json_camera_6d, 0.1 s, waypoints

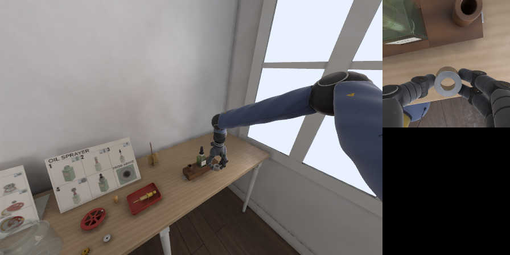R 173 269 879, 0 89 45, 95 -15 29, 37, tips 0 -29 176, 15 30 177, -15 30 178. Base. Camera 716, 0 -90 -44
{"arm": {"position": [0.173, 0.269, 0.879], "rotation": [-0.327, -0.422, 0.846, 0.945, -0.150, 0.290], "gripper": 0.037, "thumb": [0.000, -0.029, 0.176], "index": [0.015, 0.030, 0.177], "middle": [-0.015, 0.030, 0.178]}, "base": [0.000, 0.000, 0.000]}

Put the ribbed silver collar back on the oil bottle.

{"arm": {"position": [0.173, 0.177, 0.834], "rotation": [-0.327, -0.419, 0.847, 0.945, -0.149, 0.291], "gripper": 0.022, "thumb": [0.000, -0.019, 0.173], "index": [0.015, 0.021, 0.175], "middle": [-0.015, 0.021, 0.175]}, "base": [0.001, 0.000, 0.000]}
